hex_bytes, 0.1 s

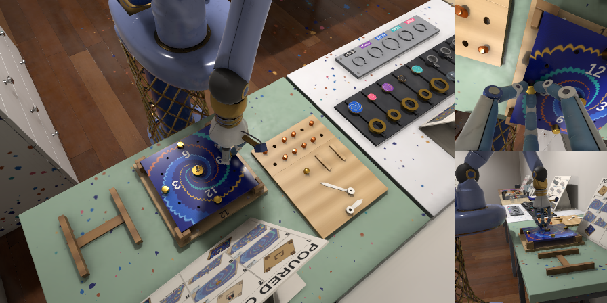R 9 661 382, 1 100 0, -93 1 -36, 11, tips 0 -14 145, 11 7 145, -12 7 145. Base. Camera 715, 1 86 50, 100 -1 0

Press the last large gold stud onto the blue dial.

8018007DD800800800EC08007CA81383B82781B7C582881B800800800
